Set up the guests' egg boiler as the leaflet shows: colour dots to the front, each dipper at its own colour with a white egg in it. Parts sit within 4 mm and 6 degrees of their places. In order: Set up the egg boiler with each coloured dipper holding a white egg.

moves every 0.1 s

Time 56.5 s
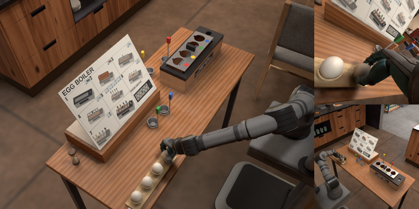C550 R511780413487599493455500590038t513513605i518562605m503563605e601699396

Rt501511499i499494499m500495499
Rm500495499
Ri499493499m500495499
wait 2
R500492501
R500484501
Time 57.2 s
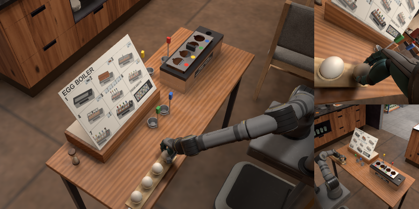C550 R511780413487599493455500590037t513513605i517562606m503562605e601698396

R500473501
R500467501
R500469501t500510499i500494499
R500475501
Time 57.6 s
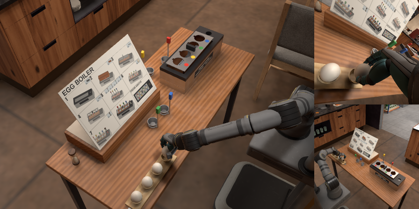C550 R511770413487599493455500590037t513513605i517562606m503562605e603694398

R500485501t500512498i500492498m501495499
Rt500514497
Ri500491498m501494498
hold
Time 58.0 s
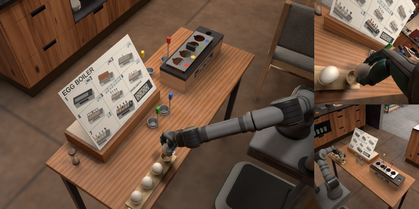C550 R511767413487599493455500590036t512513604i518561605m503562605e604692398

hold
B504501500
B515504500
B530508500
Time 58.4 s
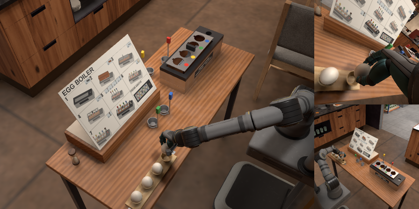C550 R509766414487599494455500590036t512513604i518561605m504562605e602692399

B545511500
B554514500
Rt501510499i499495499m500496499 B557515501
B553514501
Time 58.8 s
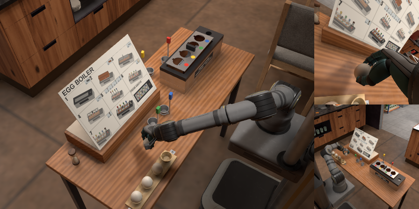C550 R489767421487599493455500590036t512513604i518561605m504562605e582692406

B545512500
B532508500
B516504500
hold
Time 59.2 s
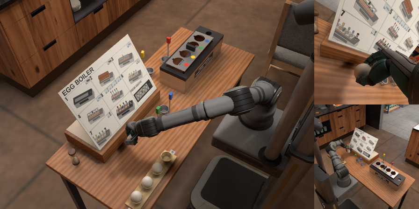C550 R475767426488599493455500589037t512513604i518561605m503562605e569692411

hold
R501499500
hold
hold
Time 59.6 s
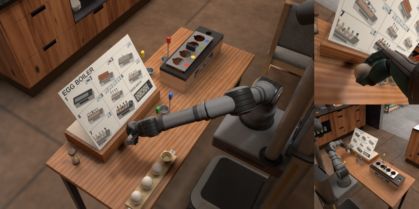C550 R476767425487599493455500589037t512513604i518561605m503562605e569692410

hold
R500491501
R500480502
R500463504
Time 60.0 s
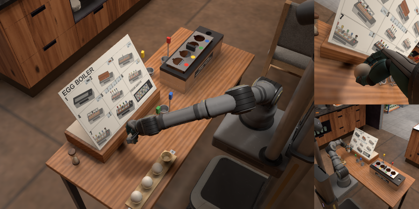C550 R476764425487599493455500589037t512513604i518561605m503562605e569691411

R501450506
R502437512500501500500
R502430519500502500500
R504429530500503500500t500512498i500494499m500495499
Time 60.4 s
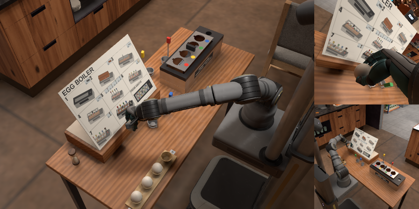C550 R476743429487599494456500590037t512513604i518561605m503562605e573683415

R505433541500504500500t500514498i500493499
R506444554500504500500t501515498i500492499m500494499
R507455564500504499500
R508466572500504499500
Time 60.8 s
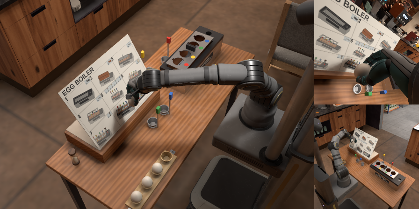C550 R478725446487599494460500592036t512513604i518561606m503562606e576676424

R509474576500504500500i499492498
R509478578500504500500
R509480578500504500500
R509480578501504500500t501512498i500493499
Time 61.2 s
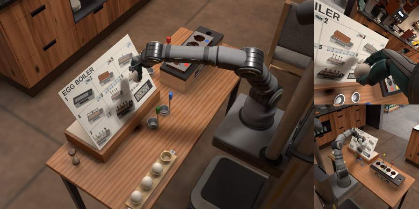C550 R482718472487599494465501594036t512513605i518561605m503562606e577671433

R509480578501504500500t501510499i500495499m501495498
R510480579501504500500
R510480579500504500500
R509480579500504500500
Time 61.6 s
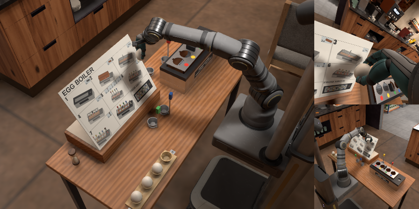C550 R485711498487599495469500595036t513513605i518561605m504562605e574671442

R509480578500504500500
R509482578500504500500t500512498i500494499m500495499
R510487578501504500500t500514498i500493499
R509505573501504501500t501515497i499492498m500494498
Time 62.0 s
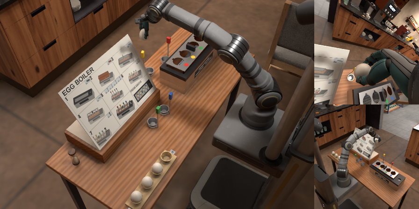C550 R489706523487599496473500596036t512513605i519561605m503562605e568675454

R508525567501504501500
R506548554500504500500
R505562541500503500500e486516512
R504572528500503500500
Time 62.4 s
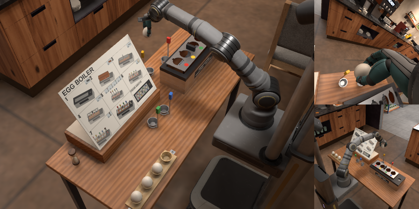C550 R491721541487599496477501597036t512513604i518561605m503562605e563681464

R503576520
R502579514501502501500
R502579510
R501578507
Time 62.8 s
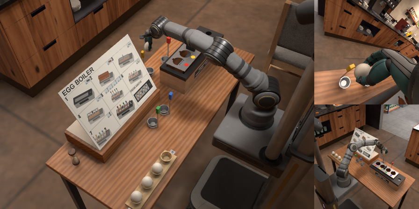C550 R492747546486599497479500598036t512513604i518561605m503562605e558686464

R501575504500501500500
R501567503
R501557501
R501542501
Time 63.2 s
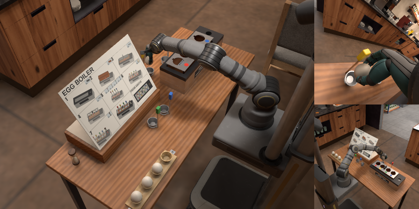C550 R492769547487599497480500598036t512513604i518561605m503562605e554694466

R501529500
R501515501t500510499i500495500m500495499
hold
Ri500495499
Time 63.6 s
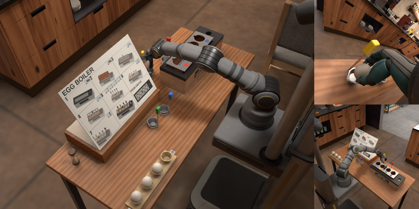C550 R492775547487599497480500598036t512513604i518561606m503562605e552697467

R500500500
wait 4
R501499500
hold
hold
R500499500
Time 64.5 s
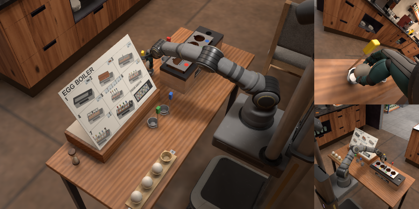C550 R492775547487599497480500598036t512513604i518561605m503562605e552697467

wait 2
R500502501500500499500
R499506501500500498500
R499509501
R500511501
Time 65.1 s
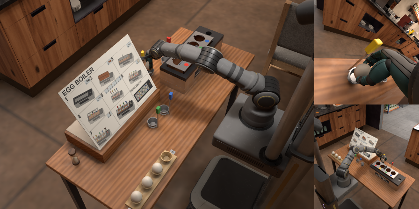C550 R492776547488599497480500598036t512513604i518561605m503562605e551699467

R501513501
R501515500
R500515500
R500513500
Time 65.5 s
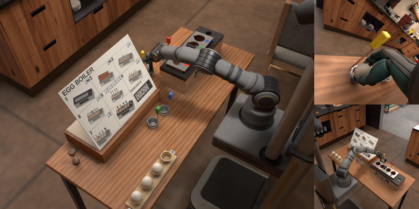C550 R492781547488599497480500598036t512513604i518561605m503562605e550701468

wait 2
R500501500
hold
R500500500
hold
Rt500505500i500498500m500498500
Rt500499500i500499500m500499500
Ri500501500m500501500
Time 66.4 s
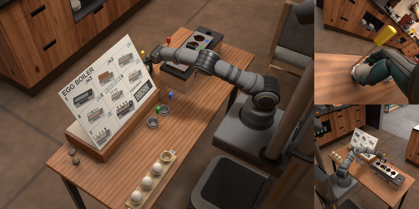C550 R491783547488599497480500598039t512511605i518562605m503562606e550703468

Rt500499500i500502500m500502500
Rt500498500i500503500m500503500
Rt500497500i500503500m500503500
Rt500492500i500509500m500509500
Rt501495500
R501495501m501506500
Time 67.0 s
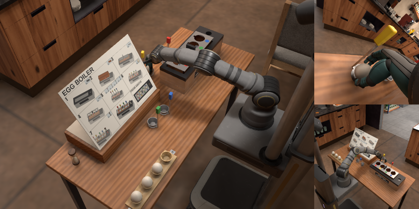C550 R491783547488599497480500598053t512505605i518570605m503571606e550703468

R501488501t501500500
R501475501i499501500
R500461500
R500447500500497499500t500506500i500494500m500494500
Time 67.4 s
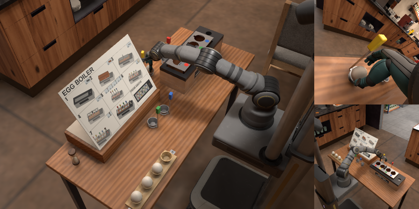C550 R492777547488599497480500598055t513505605i518572605m504573606e551699468

R499435500500492497500t500511500i500488500m500489500
R499431501501485495500t500512500i500488500m500488500
R498435501503477492500t500509500i500495500m500494500
R498442500505470490500t500503500i500497500m500496500
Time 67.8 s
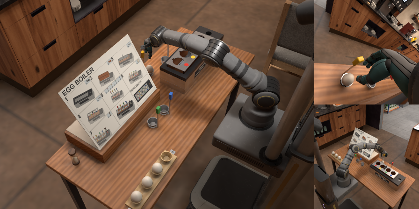C550 R491756547493600497466500594032t513516605i518561605m504561606e557689468

R497447500506467489500t500499500m500499500
R497450500507466490500t500503499i500495499m500497499
R496452500508466491500t500502500i500499500m500499500
R492460500509465492500t500504499i500498499m500498499
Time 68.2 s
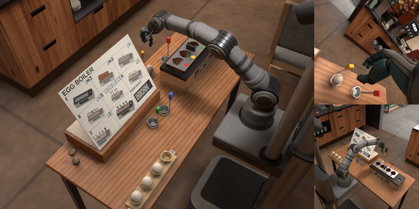C550 R490739547505600505433500574028t513518604i518558605m504559605e563684472

R485475500510465492500t500501500i500502500m500501500
R482496501510466493500
R484518501511467494500
R490533501509472496500
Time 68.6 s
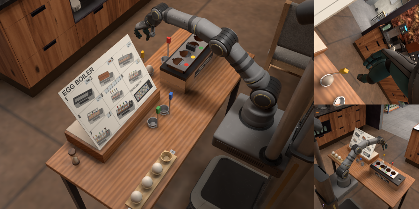C550 R485734547510598520410500543028t513520604i518559605m504560605e565686478

R495540500508478498500
R498537499505486499500
R499530500e498504502
R500520500501497500500e497504501
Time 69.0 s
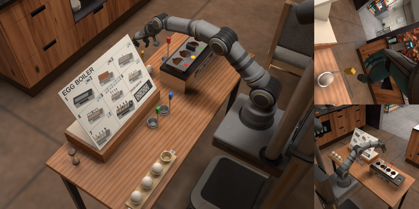C550 R484746547507596528403500524028t513519604i518560605m504560605e565687480

Re498503500
hold
hold
hold
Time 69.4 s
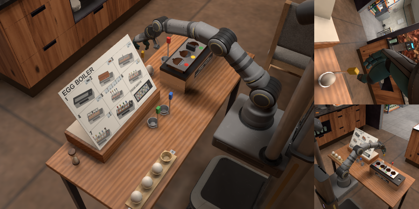C550 R484749547507596529403500523028t513519604i518560605m504560605e565688480

R500506500
R500512500
R500521500499499500500
R500525500t500502500i500499500m500497500
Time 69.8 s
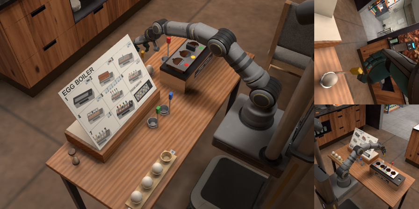C550 R484754547507596528403500522028t513519604i518560605m504560605e564689481

R501524501t500504500i500496500m500495500
R501519500
R501511500t500504500i500496500m500495500
Rt500504500i500496500m500495500
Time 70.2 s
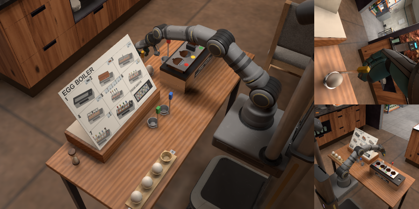C550 R484760547507596528402500522018t513524604i518555605m504554605e564691482

Ri500496500m500495500
Rt499503500i500496500m500495500
Rt499503500i500496500m500495500
Rt500499500i500496500m500500499
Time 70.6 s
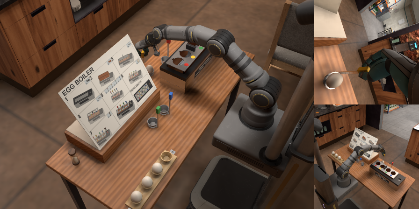C550 R484760547506596528402500522012t513526605i518551605m504550606e563691482

Rt500499500i500496500m500501499
Rt500503499i500499500m500498499
Rt501509498i500497499m500496499
Rt501514496i500494497m500494498
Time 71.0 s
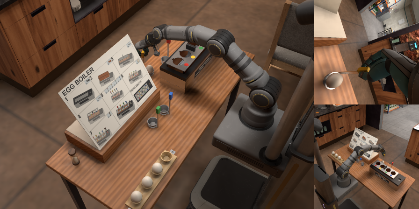C550 R484760547506596528402500522011t513526604i518550605m503549605e563691482

Rt501514496i499493497
Rm500494498
R500496500
R500488501
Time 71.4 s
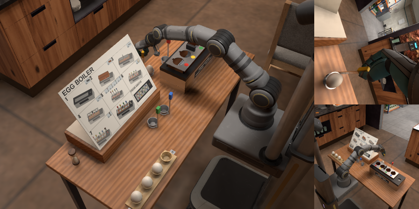C550 R484760547507596528402500522010t513527604i517549605m503549605e563691482

R500476501
R502462501501501500500
R505450500500503500500
R509440501500505499500
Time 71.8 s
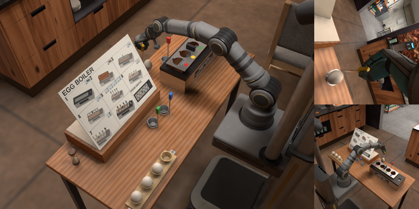C550 R485747547507596528403500524009t514527604i517549605m503548605e565687480

R515437501499508499500
R523438503500510498500
R532443503500511499500
R543452504500511498500t499513495
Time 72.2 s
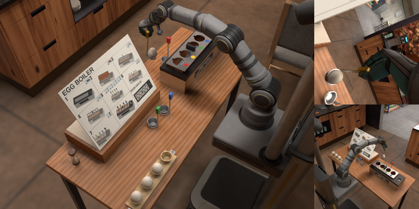C550 R492727548511596527406501534009t514527604i517549605m503548605e569681476

R552463505499512498500
R560476506499512498500
R563486506499512498500
R565493506499511498500
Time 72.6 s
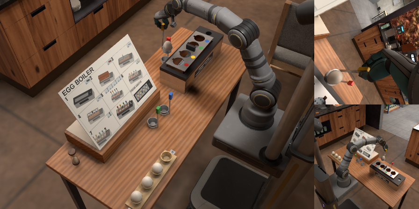C550 R512719549516596525411503546009t513527604i517549605m503548605e579671470

R560498506499511498500
R553503505499509498500
R540507504499507499500
R525510502t498513496
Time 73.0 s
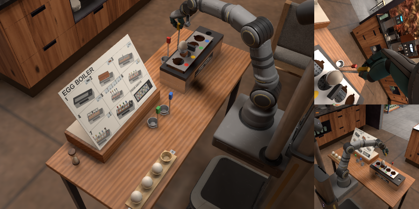C550 R529720550519596522416504555009t513527604i517549605m503548605e589665466

R513510502
hold
hold
R500500500
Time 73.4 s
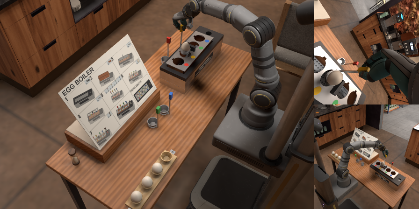C550 R531723551519596522417504556010t512527604i517549605m503548605e590665465

hold
hold
R499499500500499499500
R499500500500498498500
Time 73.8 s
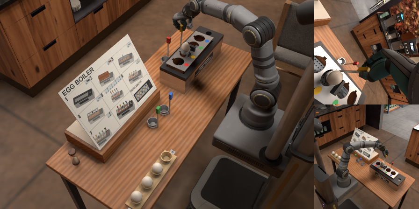C550 R531723550520596522417505555010t512527604i517549605m503548605e590665465

R498500500500497498500
R499500500500497498500
R499501500500497498500
R499502499500497498500
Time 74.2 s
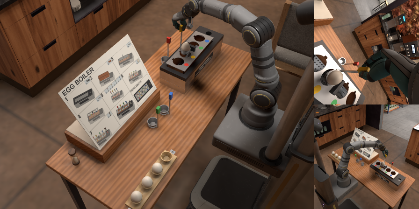C550 R531723550521595523415507552010t512527604i517549605m503548605e589665465

R499505499500497499500
R499507500
R500509500
R500509501
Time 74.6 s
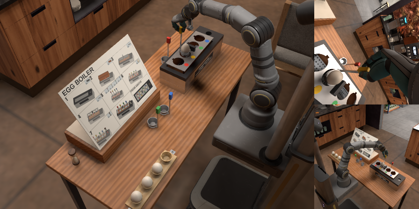C550 R530725550521595523414507550010t512527604i517549605m503548605e589665466

hold
hold
hold
R500500500
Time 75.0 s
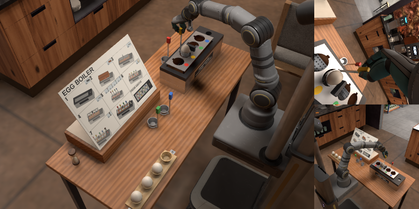C550 R530727550521595523414507550010t512527604i517549605m503548605e589665466

hold
hold
R501507501
R501516502500501499500
R501528502
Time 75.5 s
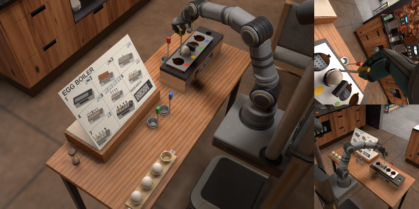C550 R531730550522595523414507551010t512527604i517549605m503548605e589666466

R501536501
R501539500
R500538500
R500530500
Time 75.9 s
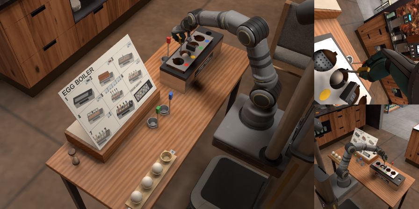C550 R531742550522595523414508551010t512527604i517549605m503548605e586667468

R500522500
R501512501t498513496i501494498m501494497
hold
hold
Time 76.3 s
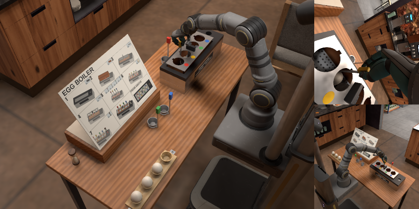C550 R531746551522595523414508551010t512527604i518549605m504548605e585668470

R500502500500500500500
hold
hold
R500501500
R500500501
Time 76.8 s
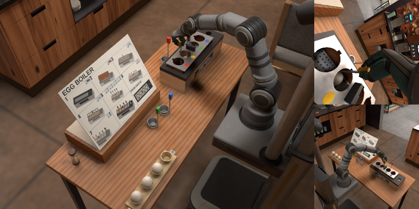C550 R531746551522595523414507551010t512527604i518549605m504548605e585668470

hold
R500500501
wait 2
Rt500514496i499496499
hold
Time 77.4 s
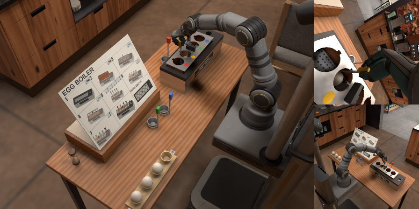C550 R531746551522595523414507551010t512527604i518549605m504548605e585668470

hold
hold
R500501500t500507498i500497499m500497499
R500502500t500499500i500499500m500499500
Ri500501500m500501500
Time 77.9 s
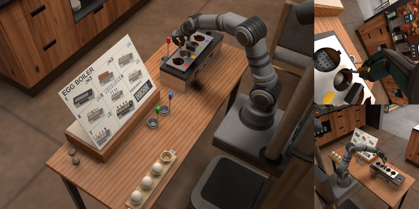C550 R531746551522595523414507551011t512526605i518549605m504549605e585668470

Rt500499500i500502500m500502500
Rt500499500i500503500m500503500
Rt500498500i500503500m500503500
Rt501494500i500507500m500507500
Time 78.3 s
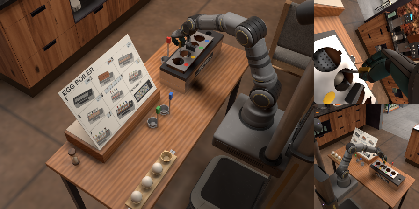C550 R531747551522595523414508551016t511524605i518552605m504552605e585668470

R500498501t501495500m500507500
R500491501t501497500
R500481501i500502500
R498465500
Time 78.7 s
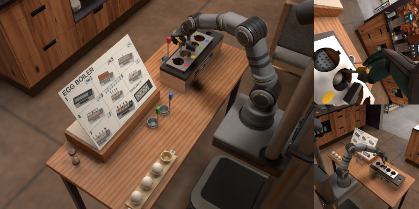C550 R531745551522595523414507551026t512520605i518558605m504558605e585668469

R495452497500498500500t500499500i500502500m500502500
R488443490500494500500t500493500i500508500m500507500
R481443480501488500500t500488500i500513500m500513500
R474453467501482500500t500488500i500512500m500512500
